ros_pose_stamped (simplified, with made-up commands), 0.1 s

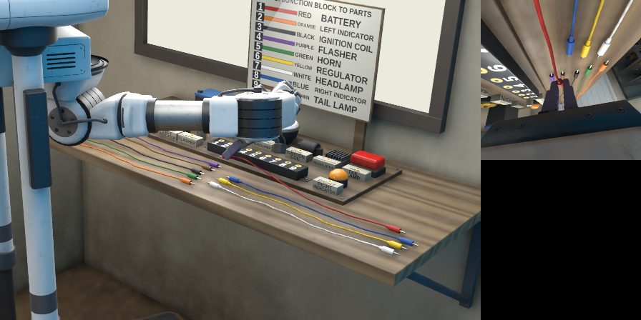R 693 159 61, -32 55 -77, -86 -51 -1, 11. Base. Camera -218 -1372 727, 49 80 -36, 86 -51 5
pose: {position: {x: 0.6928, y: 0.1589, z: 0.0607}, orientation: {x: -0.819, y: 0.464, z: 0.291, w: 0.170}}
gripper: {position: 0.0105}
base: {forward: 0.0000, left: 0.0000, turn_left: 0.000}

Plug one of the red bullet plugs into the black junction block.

pose: {position: {x: 0.6797, y: 0.1705, z: 0.0746}, orientation: {x: -0.863, y: 0.422, z: 0.249, w: 0.124}}
gripper: {position: 0.0002}
base: {forward: 0.0001, left: 0.0000, turn_left: 0.000}
